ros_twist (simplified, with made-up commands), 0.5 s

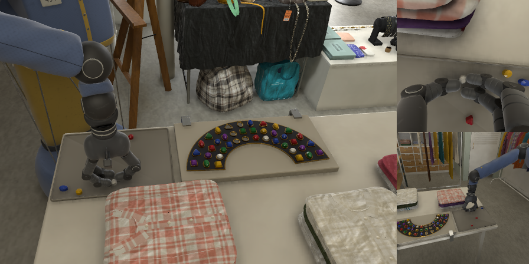R 750 -245 -6, -1 0 -100, -57 -82 1, 4, tips 0 -15 159, 15 15 161, -15 7 159. Base. Camera 1339 -530 725, -52 54 -66, 70 71 3

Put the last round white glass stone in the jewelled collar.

twist: {linear: {x: 0.039, y: 0.098, z: 0.093}, angular: {x: -0.01, y: 0.00, z: -0.57}}
gripper: {position: 0.000}
thumb: {thumb_x: 0.000, thumb_y: 0.000, thumb_z: 0.000}
index: {index_x: 0.000, index_y: 0.000, index_z: 0.000}
middle: {middle_x: 0.000, middle_y: 0.000, middle_z: 0.000}
cmd_vel: {linear: {x: 0.000, y: 0.000}, angular: {z: 0.000}}
